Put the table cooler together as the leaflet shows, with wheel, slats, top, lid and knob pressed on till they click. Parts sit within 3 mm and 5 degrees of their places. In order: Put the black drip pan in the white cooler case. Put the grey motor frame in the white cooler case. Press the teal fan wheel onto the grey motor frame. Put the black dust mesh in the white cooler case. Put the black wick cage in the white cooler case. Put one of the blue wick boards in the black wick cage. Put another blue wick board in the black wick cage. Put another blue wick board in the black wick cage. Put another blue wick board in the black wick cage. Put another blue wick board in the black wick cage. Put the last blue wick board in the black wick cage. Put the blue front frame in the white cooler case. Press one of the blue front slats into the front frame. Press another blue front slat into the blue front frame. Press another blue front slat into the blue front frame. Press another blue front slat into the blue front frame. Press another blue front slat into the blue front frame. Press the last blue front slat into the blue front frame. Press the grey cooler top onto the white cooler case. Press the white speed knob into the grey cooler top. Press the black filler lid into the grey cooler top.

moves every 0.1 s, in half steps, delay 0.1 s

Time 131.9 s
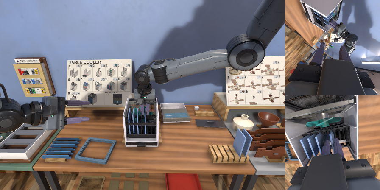C526 R501608422501599517600500496010e581527381 L451571370570535563506410543044e432497273

R499480497
R502462492500500500505
R517442480
R535432465
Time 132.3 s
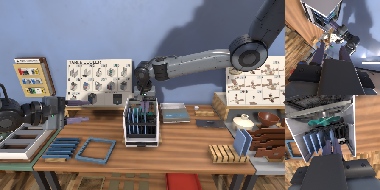C526 R501602420500599517600500496010e583527380 L451571370570535563506410543044e432497273

R560442452
R576462445
R588482441
R594494443
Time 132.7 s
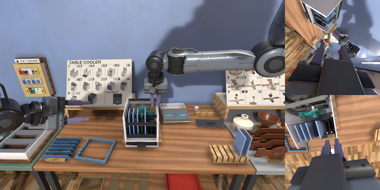C526 R517591408500599517600500496015e604531373 L451571370570535563506410543044e432497273

R596506451501502498500
R599516457
R600520463
R604518468
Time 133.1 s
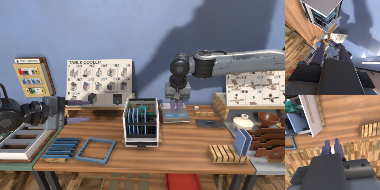C526 R539593398501598518600500495015e626528369 L451571370570535563506410543044e432497273

R603516474
R605514475
R603514477
R605514478e586448475
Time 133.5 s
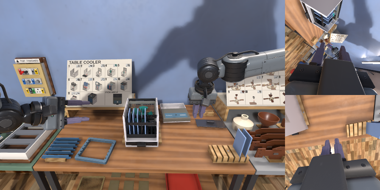C526 R562597393501598517600500495015e647519363 L451571370570535563506410543044e432497273

R604514479e580442476
R604512479e575436480
R604514479e571432487
R604516479e563432496
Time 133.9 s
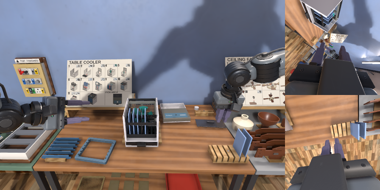C526 R582599389501598517600500495015e660509359 L451571370570535563506410543044e432497273

R599520483e553436502
R588526486e539448505
R556530492
R527528498
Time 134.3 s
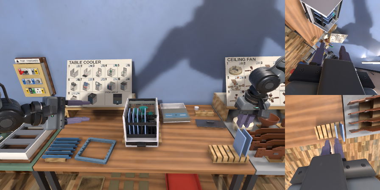C526 R603604385501598517600500495015e671495359 L451571370570535563506410543044e432497273

R506518501
R502506501
hold
hold
R503526507
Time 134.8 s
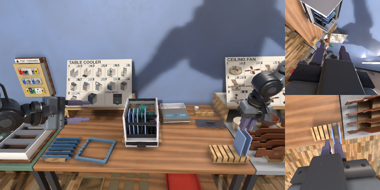C526 R604607385501598518600500495015e671495359 L451571370570535563506410543044e432497273

R504552512
R503552511
R502540508499500502500
R501526506
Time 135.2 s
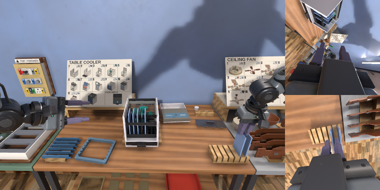C526 R605616387501598517600500495015e667501358 L450571370570535563507410543044e432497273

R501516503
R499508502
hold
hold
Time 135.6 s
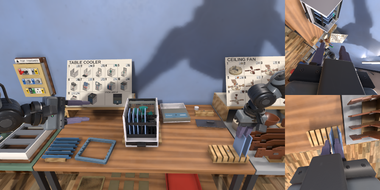C526 R605620388500599517600500496015e666502358 L451571370570535563506410543044e432497273

R500500500500502500485
hold
hold
hold
hold
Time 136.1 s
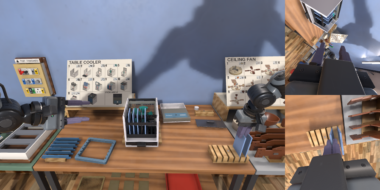C526 R605620388501599517600500495004e666502357 L451571370570535563506410543044e432497273

hold
R500496500
R500482500
R497464501
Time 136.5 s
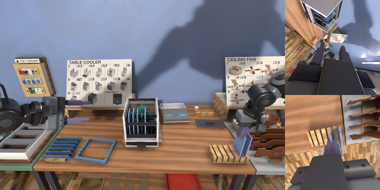C526 R605619388501599517600500495004e666502357 L451571370570535563506410543044e432497273

R489440503e522472514
R476422501
R446420507497498501500
R424430510
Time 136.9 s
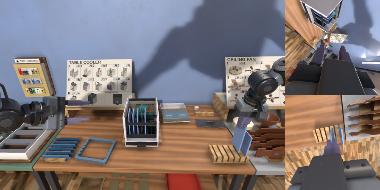C526 R599603389501599516600500495004e670497359 L451571370570535563506410543044e432497273

R408440516497500501500
R404450519
R405456521498500499500
R403456525498500499500
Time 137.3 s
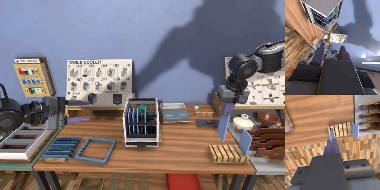C526 R579591393501599515600500496004e657510351 L451571370570535563506410543044e432497273

R402458527497500501500
R402458527497500501500
R402460529
R403460532498500499500
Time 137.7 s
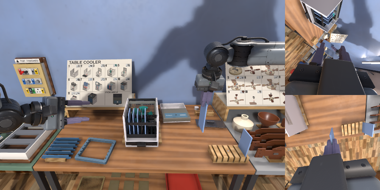C526 R557582398500599513600500495004e634524347 L451571370570535563506410543044e432497273

R404460535e387540520
R404462535497500501500e389530528
R405464540e398522541
R406464543
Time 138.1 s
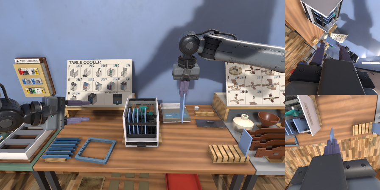C526 R536573407501599511600500495004e610531353 L451571370570535563506410543044e432497273

R407470544497500501500
R408478547
R409498552497500501500
R417520555497500501500
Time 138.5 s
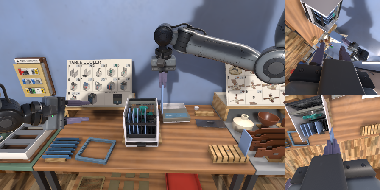C526 R518569415501600510600500495004e594532362 L451571370570535563506410543044e432497273

R441552543496498502500
R466574529496498502500
R487564513
R497538505
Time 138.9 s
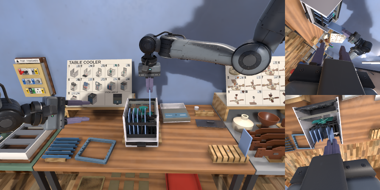C526 R506582424500600507600500496004e583529375 L451571370570535563506410543044e432497273

R503518499
hold
R501502498
hold
R500502500
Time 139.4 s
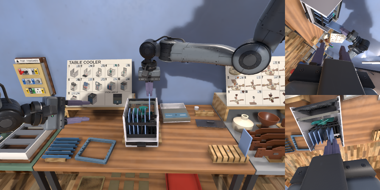C526 R506584424500600507600500496004e584529375 L451571370570535563506410543044e432497273

R498510499
R498518499501502498500
R499516502
R499510506500500500500
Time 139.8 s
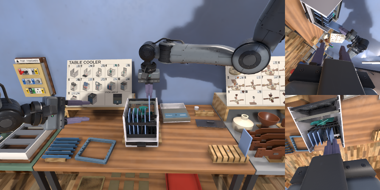C526 R506587424501600507600499495004e584529376 L451571370570535563506410543044e432497273

R499510502502500501500
R499516494507500500500
R499530486513500498500
R499542483516500500500
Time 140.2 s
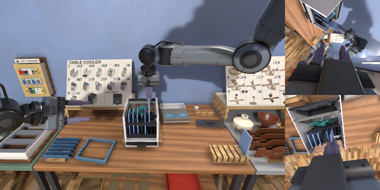C526 R506591423501599512600499495004e586528379 L451571370570535563506410543044e432497273

R501554487512500500500
R503560495
R500560500
R500556500
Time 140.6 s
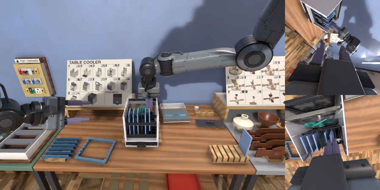C526 R506602421502598517600499495004e588528382 L451571370570535563506410543044e432497273

R500540500e490494513
R500522500
R500510500
hold
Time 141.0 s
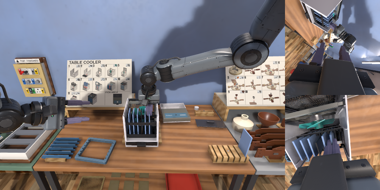C526 R506610421501598518600499495004e586527385 L451571370570535563506410543044e432497273

hold
hold
R500500500500500500510
R500500500500500500506
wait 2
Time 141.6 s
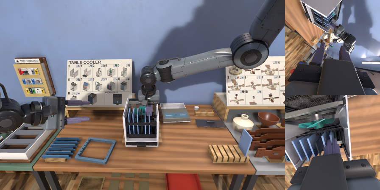C526 R506610421501598518600499495014e586527385 L451571370570535563506410543044e432497273

hold
hold
R500498500
R499482497
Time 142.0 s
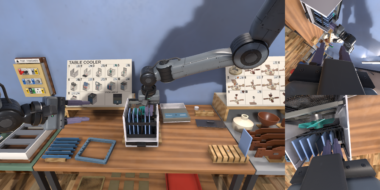C526 R506610421501598518600499495010e586527384 L451571370570535563506410543044e432497273

R504464493500500500505
R526444485
R552434480
R578448475
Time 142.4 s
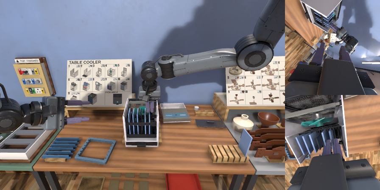C526 R509600419501598518600500496010e595529380 L450571370570535563507410543044e432497273

R594464473
R602476471
R604480472
R605484470
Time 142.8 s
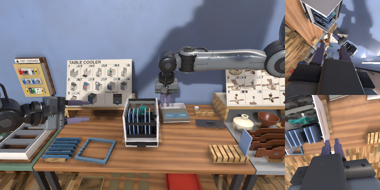C526 R530592413501598518600500496015e615530369 L451571370570535563507410543044e432497273

R606486469
R604492468
R604496468
R603500467
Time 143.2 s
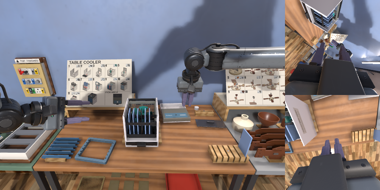C526 R553589406501598518600500495015e636525358 L451571370570535563506410543044e432497273

R604504465
R602510464e590442475
R602514464e591432493
R600518463e592420514
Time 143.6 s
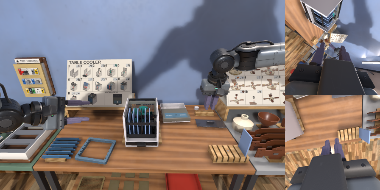C526 R575591398501598518600500495015e656512352 L451571370570535563506410543044e432497273

R598522462e585414529
R597526461e575414534
R596530462e559422529
R586542466e538444519
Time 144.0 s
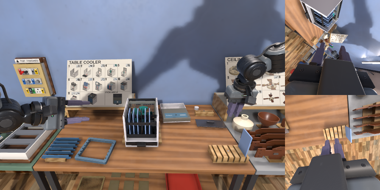C526 R597596390501598518600500495015e672494359 L451571370570535563506410543044e432497273

R572552474
R547548484
R522534495
R506518499499500502500
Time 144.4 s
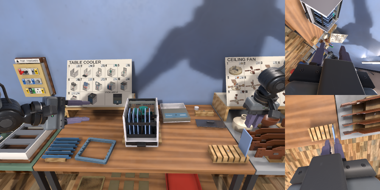C526 R611606386501598518600500495015e674490359 L451571370570535563506410543044e432497273

hold
R502500501
hold
R500504500
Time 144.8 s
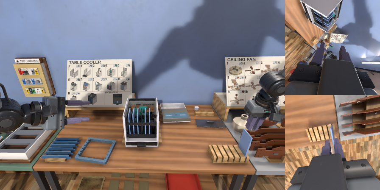C526 R611607386501599517600500495015e674491359 L451571370570535563506410543044e432497273

R500526504
R499550509
R498550511
R499538509501500498500
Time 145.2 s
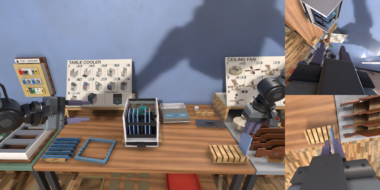C526 R611616387501599517600500495015e671496358 L450571370570535563507410543044e432497273

R501526506
R501516503
R502508501
hold
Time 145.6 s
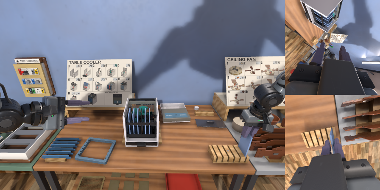C526 R611620388501598518600499495015e668499357 L451571370570535563506410543044e432497273

R500500500
R500500500500500500485
R500500500
hold
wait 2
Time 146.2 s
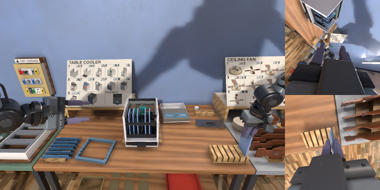C526 R611620388501598518600499495005e668499357 L451571370570535563506410543044e432497273

hold
R500496500
R500484500
R500468500
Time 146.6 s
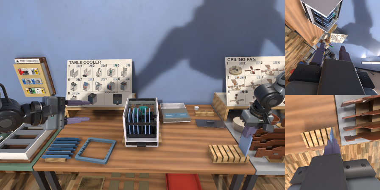C526 R611618388501598518600499495004e669498357 L451571370570535563506410543044e432497273

R490444501e522470514
R476426501e523466516
R451424503497500501500e510486506
R428434503
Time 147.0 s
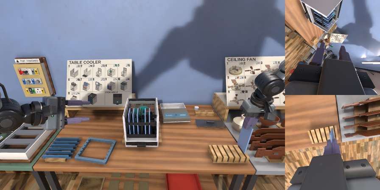C526 R606604388501599517600499495004e673493359 L451571370570535563506410543044e432497273

R411442504497500501500
R406448504497500501500
R405454505497500501500
R403458509
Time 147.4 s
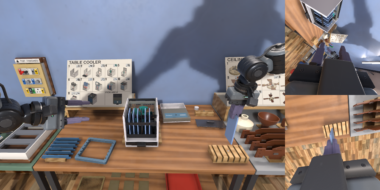C526 R586592389501599515600500495004e664504354 L451571370570535563506410543044e432497273

R402462510497500501500
R402466515
R401472517
R401474524
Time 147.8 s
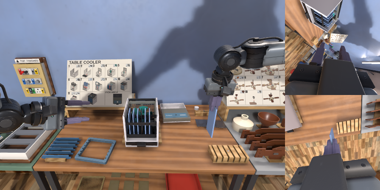C526 R567585391501599514600500495004e651516349 L451571370570535563506410543044e432497273

R402474527
R402472529
R405470536
R409468541497500501500
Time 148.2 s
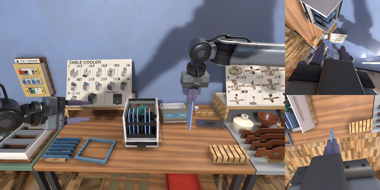C526 R543578399501599514600500495004e625529355 L451571370570535563506410543044e432497273

R411466542e391522520
R412464544e396514532
R415466551e402504541
R417474555e406498546
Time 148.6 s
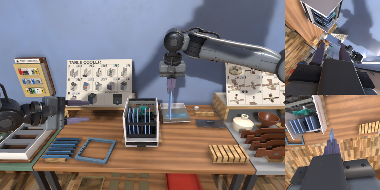C526 R524571409501599512600500495004e602532362 L451571370570535563506410543044e432497273

R425496557497500501500e417492548
R440520559494500501500
R469552551494500501500
R495572539494500501500
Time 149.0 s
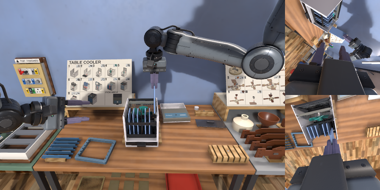C526 R510575421501600509600499496004e587530371 L450571370569535563507410543044e432497273

R508560521
R506536509499500502500
R503516502
hold
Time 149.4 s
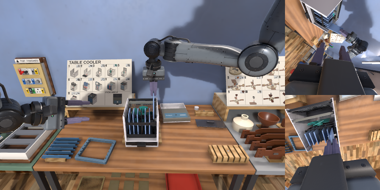C526 R511584424500600507600500496004e587530373 L451571370570535563506410543044e432497273

hold
R500512500
R500520500500498500500
R501516503
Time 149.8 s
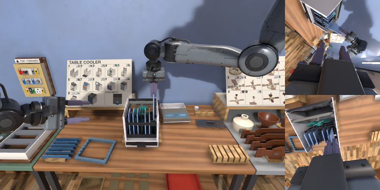C526 R511586424500600507600500496004e588530373 L451571370570535563506410543044e432497273

R500510504
R499512502503500499500
R500516493507500500500
R499528486514500499500
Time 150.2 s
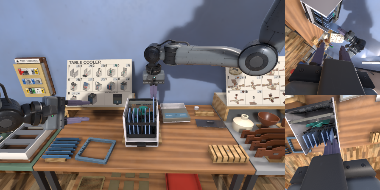C526 R511589424501600510600500496004e590530375 L451571370570535563506410543044e432497273

R500544481516500500500
R500554488510500499500
R500558496
R500560500
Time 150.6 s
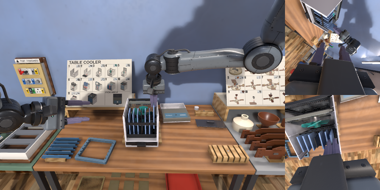C526 R511600421502598517600499496004e593529381 L451571370570535563506410543044e432497273

R500558500
R500542500501500503500
R500522500
hold
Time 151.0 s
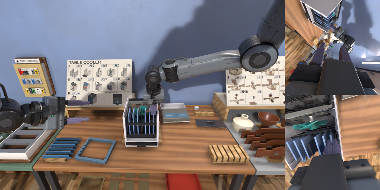C526 R511610421501598518600500496004e592528382 L451571370570535563506410543044e432497273

R500502500
hold
hold
R500500500500500500510
R500500500500500500506
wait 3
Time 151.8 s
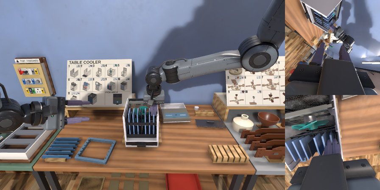C526 R511610421500598518600500496005e592528382 L451571370570535563506410543044e432497273

hold
R503498499
R502484497
R501466494
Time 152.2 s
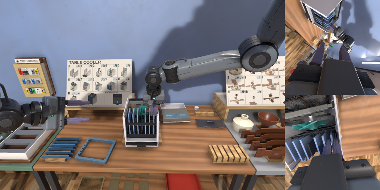C526 R511609421500598518600500496010e592529381 L450571370570535563507410543044e432497273

R502450489501494510500
R504446486504488521500
R512454484507484528500
R515460483507484530500e583500480
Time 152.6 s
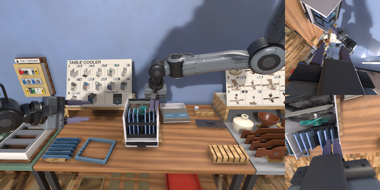C526 R512599419489598519599511502010e604530377 L451571370570535563506410543044e432497273

R519466481506484532500e586496482
R521470480506482532500e586492478
R526474476506482532500e588486479
R527476475506482532500
